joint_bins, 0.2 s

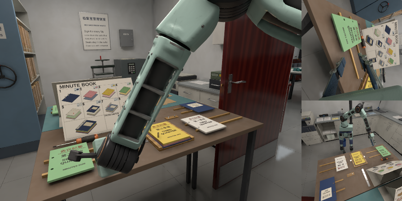R joints -52 54 13 100 60 -50 56, 492 509 70, 81 25 -53, 50 15 85, 50. Torso joints 403. Base. Camera -51 425 411, 95 -17 -27, -19 -98 -3

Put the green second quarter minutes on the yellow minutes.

117 142 132 97 152 127 103 93 128 128 128 128
